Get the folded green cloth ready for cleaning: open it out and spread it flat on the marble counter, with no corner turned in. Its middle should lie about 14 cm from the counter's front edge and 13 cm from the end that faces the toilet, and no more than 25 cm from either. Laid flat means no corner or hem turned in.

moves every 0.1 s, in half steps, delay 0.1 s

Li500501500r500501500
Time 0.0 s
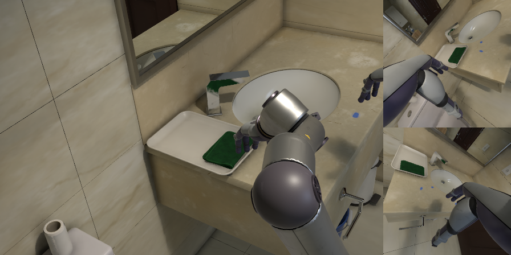C536 R607684514500600501461499592105t516488636i528615637m506616638r482616634 L523688472500600500539500408105t517512636i528385637m506384638r482384634

R506500499500502500500 L497506512500498500500t500494501i499506501m500506500r501506500
R517500498500504500500 L491514531502494498500t500489501i499511501m500512500r501512500
R529500496500506500500 L484526556504490499500t500488501i499513500m500512500r501512500
R539500492500508500500 L477536577504486499500t500488500i499511500m500512500r501512500
R545500491500510500500 L474542591506484499500t500489500i499510500m500512500r501512500
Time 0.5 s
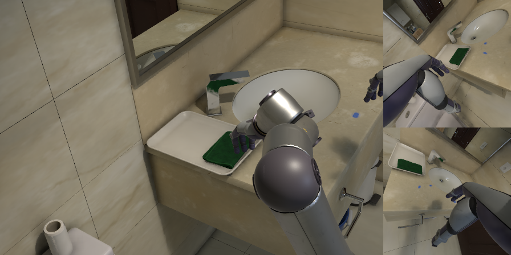C536 R613684513500600501466499594105t516488636i528615637m505616638r482616634 L520693484501600502545502411082t517498637i527400638m505398638r484398634

R545500491500510500500 L474542591507484497500t500489500i499511500m500512500r501512500
R546500494500510500500 L476542593509484498500t500489500i499511500m500512500r501512500
R546500494500510500500 L474542595508484500500t500490500i499511500m500512500r501512500
R547500492500510500500 L474542593508484500500t500491500i500505500m500505500r500505500
R547500492498510500500 L474542595509484498500t500498500i499506500m500505500r500504500
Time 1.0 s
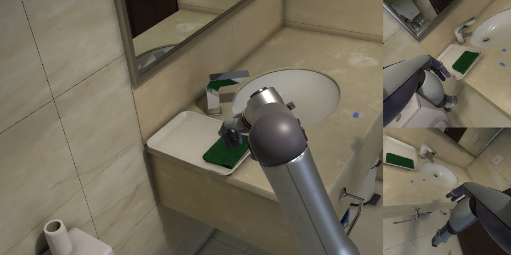C536 R626684511499600501475499597105t516488636i528615637m505616638r482616634 L513705509502600508558505419049t517482637i525416638m506416638r485416634

R547498492498510500500 L474540593509484498500t500497500
R547500492500510498500 L474542595508484500500t500500499i500502500m500501500r500502500
R547500492500510498500 L475542595508484500500t500489498i500506499m500503499
R544502493500510500500 L474540593508484500500t500498500i500500499m500501500
R544500493500510500500 L474540593508484500500i500499500
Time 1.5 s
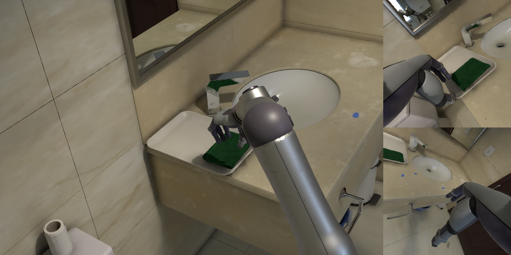C536 R638684508500600501484499599105t516488636i528615637m506616638r482616634 L506716535503599514570508429037t517475636i525422638m505420638r485418634

R547500492500510500500 L473542596508482500500m500499500
R547500492498510500500 L475542597506482499500
R547500492498510500500 L475542595508484500500
R541500492500508500500 L476540593508484500500
R530500494500506500500 L474540593508484500500
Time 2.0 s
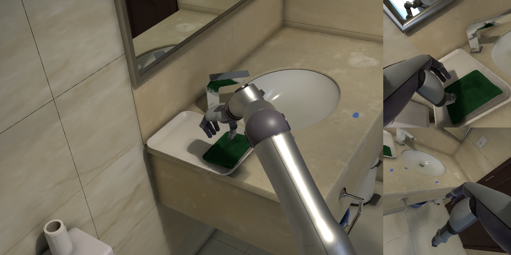C536 R651684506499600501493499600105t516488636i528615637m505616638r482616634 L498728561502598520580510441042t517478637i525419638m505419638r485418634

R517500498500504500500 L478534581506486499500
R506500499 L483526562506490499500
L492516539504494501500
R500500500 L496506520
L501500506502498502500
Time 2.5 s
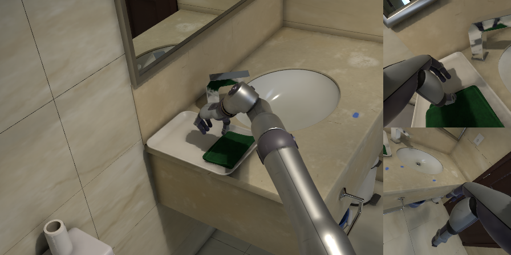C536 R653684506499600501495499600105t516488636i528615637m506616638r482616634 L494734575501597523585511448042t517478637i525419638m506419638r485418634

hold
hold
L508518483502498500500
L513536468502498502500
L512538474
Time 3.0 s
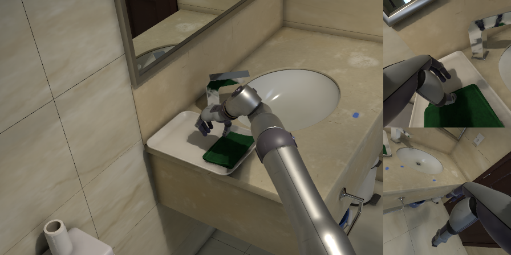C536 R653684506499600501495499600105t516488636i528615637m506616638r482616634 L496738571499597524585513449042t517478637i525419638m505419638r485418634

L506534489500498500500
L501526496
L500522498
L500512500
hold
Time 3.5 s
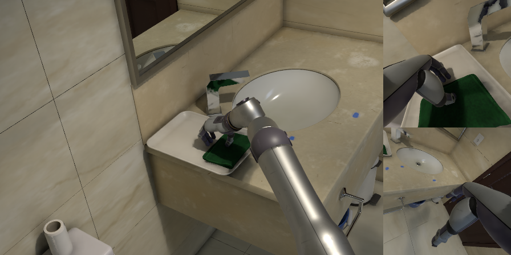C536 R653684506499600501495499600105t516488636i528615637m506616638r482616634 L497744570499597524586514450042t517478637i525419638m506419638r485418634

hold
L500506500
L500508500
hold
Lt499501500
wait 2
Lt501484500i499507501m500508502r501509501
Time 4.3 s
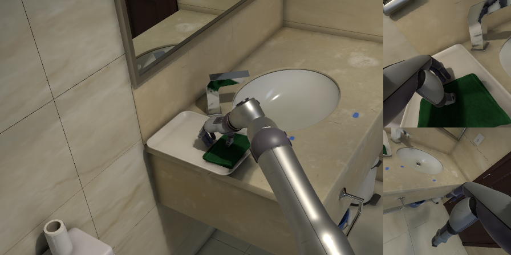C536 R653684506499600501495499600105t516488636i528615637m505616638r482616634 L497745570499597524586513450042t517477637i525419638m506419638r485418634

Lt501482500i499512498m500512498
Li499514497m500513497r501510500
Li499514497m500514496r501512498
Li499511497m500512496r501512498
Li499511497m500512496r501512497
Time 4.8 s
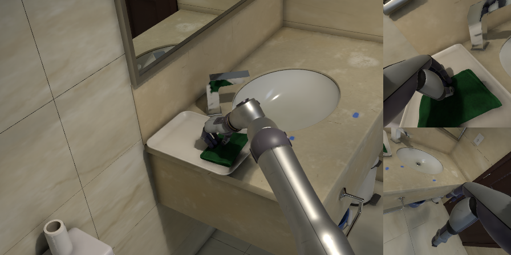C536 R653684506499600501495499600105t516488636i528615637m506616638r482616634 L497745570499597524586513450003t518460637i523441635m505440634r487438633

L500504500i499512496m500512495r501508498
Li499510497m500510496
hold
hold
hold
L502492498
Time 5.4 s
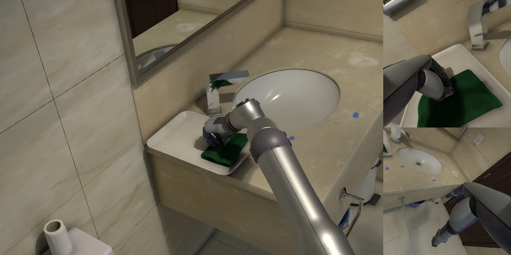C536 R653684506499600501495499600105t516488636i528615637m506616638r482616634 L497745570499597525586514450000t518462637i522449632m506448631r488444631

L502480498
L509466496
L514454493
L519454488
L521460488
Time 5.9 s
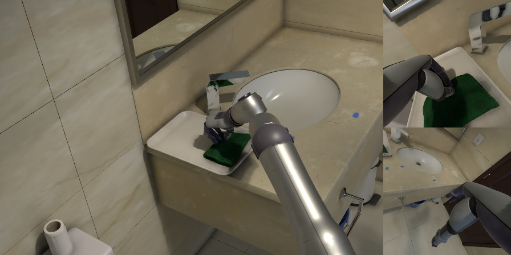C536 R653684506499600501495499600105t516488636i528615637m506616638r482616634 L499737569499597525586514450000t518463637i522450632m505449631r488444631

L516474493
L505492497
hold
hold
hold
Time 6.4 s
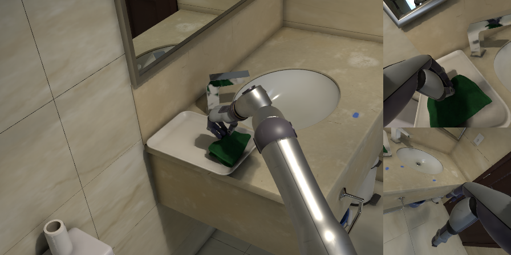C536 R653684506499600501495499600105t516488636i528615637m506616638r482616634 L501733567499597524586513450000t518463637i522450632m505449631r488444631

hold
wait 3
L512494492
L526486483
L538480477
L542480476
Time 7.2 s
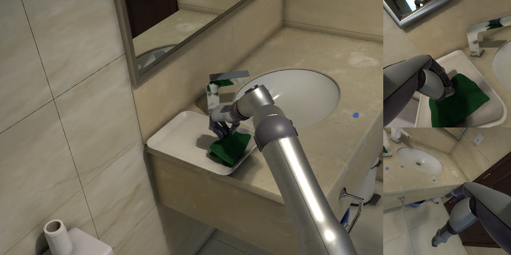C536 R653684506499600501495499600105t516488636i528615637m505616638r482616634 L505731565499597525586514450000t518463637i522450632m506449631r488444631

L538480477
L530484482
L517492489
hold
hold
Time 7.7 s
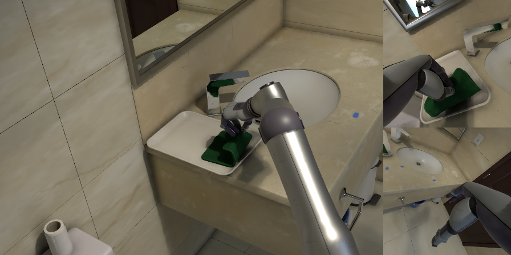C536 R653684506499600501495499600105t516488636i528615637m506616638r482616634 L513727560499597524586514450000t518463637i522450632m505449631r488444631

hold
hold
hold
hold
hold
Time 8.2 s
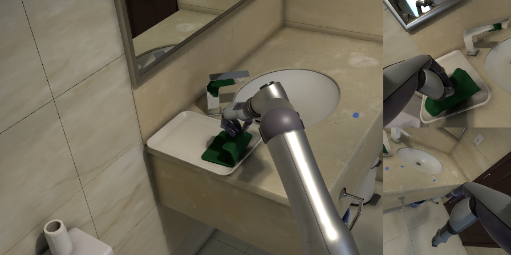C536 R653684506499600501495499600105t516488636i528615637m505616638r482616634 L513727560499597524586513450000t518463637i522450632m505449631r488444631

hold
hold
hold
L514494491
L532492482500502500500
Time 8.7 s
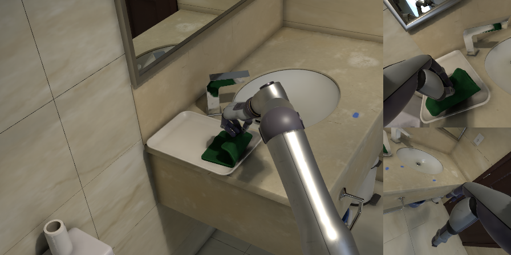C536 R653684506499600501495499600105t516488636i528615637m505616638r482616634 L514726560499597524586513450000t518463637i522450632m505449631r488444631

L554494469
L568504457
L578510451
L578518451498500498500
L578520453
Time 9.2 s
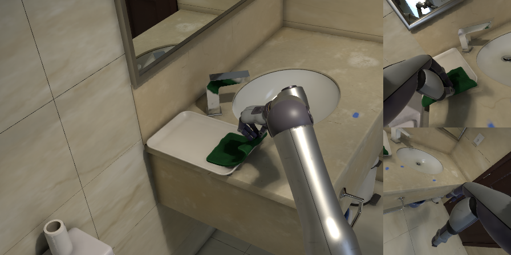C536 R653684506499600501495499600105t516488636i528615637m506616638r482616634 L532728549499597525585513449000t518463637i522450632m506449631r488444631

L580522452498502500500
L580520450
L580520452
L575524455
L570530458
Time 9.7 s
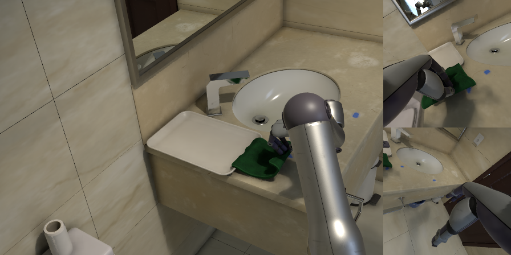C536 R653684506499600501495499600105t516488636i528615637m505616638r482616634 L554734536500597525585513449000t518463637i522450632m506449631r488444631

L570538460498502498500
L563542464
L552534468
L543526470
L531518478
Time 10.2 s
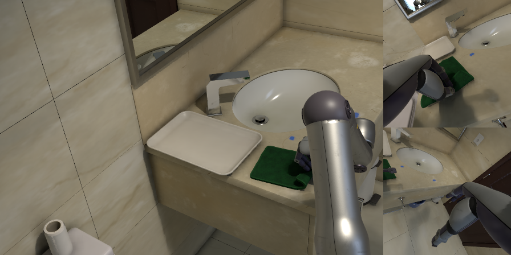C536 R653684506499600501495499600105t516488636i528615637m505616638r482616634 L570743526501597524585512448000t518463637i522450632m505449631r488444631

L523512487
L510504494
L503500497
L500500500
hold
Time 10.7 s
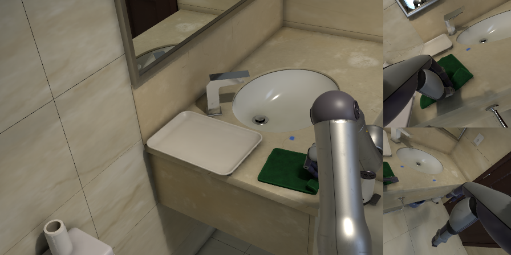C536 R653684506499600501495499600105t516488636i528615637m506616638r482616634 L573744524501597524585512448000t518463637i522450632m505449631r488444631

hold
hold
Lt498500499i501484506m500483508r499489502
Lt498506499i502479506m500476508
Lt498514499i502476504m500469506r499487501
Lt499515500i502483501m500482501r499486501
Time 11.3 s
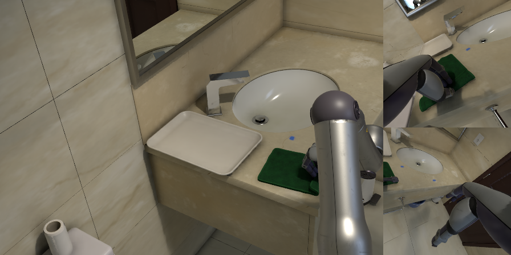C536 R653684506499600501495499600105t516488636i528615637m506616638r482616634 L573744524501597524585512448032t516472636i524426638m505421639r487430633

Lt500509500m500493499r499488500
L500496500m500501499r499491500
L500482498
L502464498
L502444498
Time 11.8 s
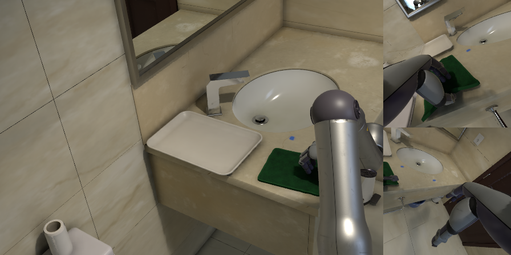C536 R653684506499600501495499600105t516488636i528615637m506616638r482616634 L573740524501597524585512448042t516478636i525420638m506419638r486419633

L502426498
L500408500
L500400502
L498410502
L498432502
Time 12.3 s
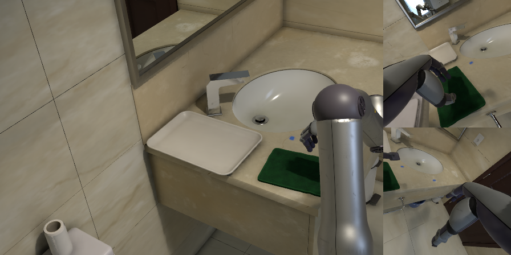C536 R653684506499600501495499600105t516488636i528615637m506616638r482616634 L573717524501597524585512448042t516478637i525420638m505419638r486419633

L500460502
hold
hold
hold
L479516510502500502500
L457532521503500505500
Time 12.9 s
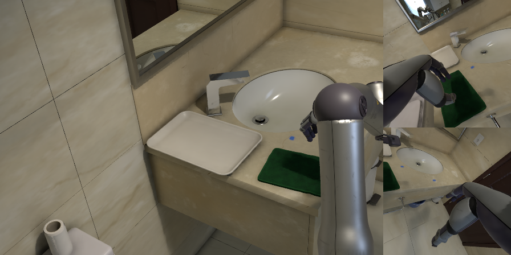C536 R653684506499600501495499600105t516488636i528615637m505616638r482616634 L573712524501597524584512448042t516478637i525420638m505419638r486419633

L438546530503500507500
L432550532505500507500
L429552534505500507500
L431550534505500507500
L429552534507500506500
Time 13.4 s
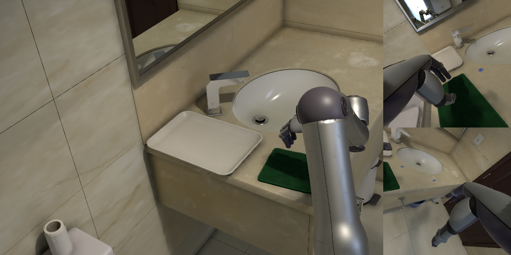C536 R653684506499600501495499600105t516488636i528615637m505616638r482616634 L555725533494596527583519448042t516478637i525420638m505419638r486419633

L434554531505500505500
L457558521503500505500
L479560510
L493552503
L498540500
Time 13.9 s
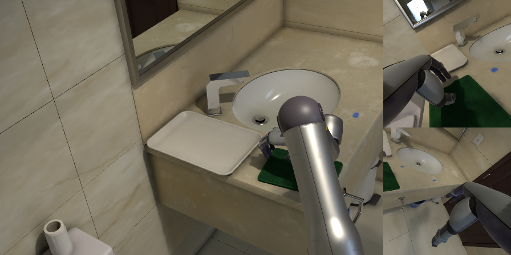C536 R653684506499600501495499600105t516488636i528615637m505616638r482616634 L543740539491595530583524449042t516478637i525420638m506419638r486419633

L502528500
L500520500
L500510500
hold
Lt500501501
